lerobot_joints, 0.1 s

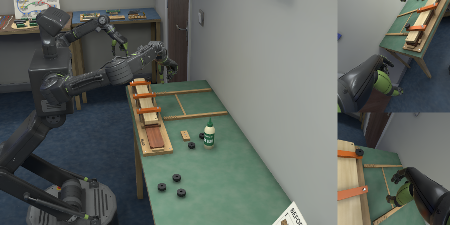R joints 114 27 -104 83 105 -53 9, 559 -31 172, 1 -1 -100, 69 73 0, 44, tips 15 17 124, 23 76 125, 6 76 125, -10 40 66, -21 39 59. L joints 134 98 -109 108 105 -80 -20, 371 438 151, 1 0 -100, -84 55 0, 49, tips 15 -3 125, 15 -90 126, 6 -44 74, -10 -40 66, -21 -39 60. Torso joints 336. Base. Camera 234 -1685 916, 17 86 -48, 98 -20 0
{"right_j1.pos": 114.3, "right_j2.pos": 26.7, "right_j3.pos": -103.9, "right_j4.pos": 83.4, "right_j5.pos": 105.5, "right_j6.pos": -53.4, "right_j7.pos": 9.3, "right_grip.pos": 45, "right_thumb_x.pos": 15.0, "right_thumb_y.pos": 17.5, "right_thumb_z.pos": 124.5, "right_index_x.pos": 23.3, "right_index_y.pos": 75.9, "right_index_z.pos": 125.1, "right_middle_x.pos": 6.1, "right_middle_y.pos": 76.1, "right_middle_z.pos": 125.2, "right_ring_x.pos": -10.0, "right_ring_y.pos": 40.3, "right_ring_z.pos": 65.8, "right_little_x.pos": -21.0, "right_little_y.pos": 38.8, "right_little_z.pos": 59.4, "left_j1.pos": 133.8, "left_j2.pos": 98.1, "left_j3.pos": -108.8, "left_j4.pos": 107.6, "left_j5.pos": 105.1, "left_j6.pos": -80.2, "left_j7.pos": -20.4, "left_grip.pos": 51, "left_thumb_x.pos": 15.1, "left_thumb_y.pos": -2.9, "left_thumb_z.pos": 124.5, "left_index_x.pos": 15.4, "left_index_y.pos": -90.3, "left_index_z.pos": 125.7, "left_middle_x.pos": 6.3, "left_middle_y.pos": -43.6, "left_middle_z.pos": 74.1, "left_ring_x.pos": -10.1, "left_ring_y.pos": -40.0, "left_ring_z.pos": 65.7, "left_little_x.pos": -21.0, "left_little_y.pos": -38.8, "left_little_z.pos": 59.6, "t1.pos": 336.1, "forward.pos": 0.0, "left.pos": 0.0, "turn_left.pos": 0.0}

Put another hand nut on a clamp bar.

{"right_j1.pos": 114.5, "right_j2.pos": 32.1, "right_j3.pos": -105.3, "right_j4.pos": 81.9, "right_j5.pos": 105.9, "right_j6.pos": -54.8, "right_j7.pos": 5.6, "right_grip.pos": 46, "right_thumb_x.pos": 15.1, "right_thumb_y.pos": 17.6, "right_thumb_z.pos": 124.5, "right_index_x.pos": 23.3, "right_index_y.pos": 76.0, "right_index_z.pos": 125.1, "right_middle_x.pos": 6.0, "right_middle_y.pos": 75.9, "right_middle_z.pos": 125.2, "right_ring_x.pos": -10.0, "right_ring_y.pos": 40.3, "right_ring_z.pos": 65.7, "right_little_x.pos": -21.0, "right_little_y.pos": 38.9, "right_little_z.pos": 58.9, "left_j1.pos": 133.8, "left_j2.pos": 98.1, "left_j3.pos": -108.8, "left_j4.pos": 107.6, "left_j5.pos": 105.1, "left_j6.pos": -80.2, "left_j7.pos": -20.4, "left_grip.pos": 51, "left_thumb_x.pos": 15.1, "left_thumb_y.pos": -2.9, "left_thumb_z.pos": 124.5, "left_index_x.pos": 15.4, "left_index_y.pos": -90.1, "left_index_z.pos": 125.7, "left_middle_x.pos": 6.4, "left_middle_y.pos": -43.4, "left_middle_z.pos": 73.3, "left_ring_x.pos": -10.2, "left_ring_y.pos": -40.1, "left_ring_z.pos": 65.8, "left_little_x.pos": -20.7, "left_little_y.pos": -38.7, "left_little_z.pos": 59.6, "t1.pos": 336.1, "forward.pos": -0.1, "left.pos": 0.1, "turn_left.pos": 0.0}
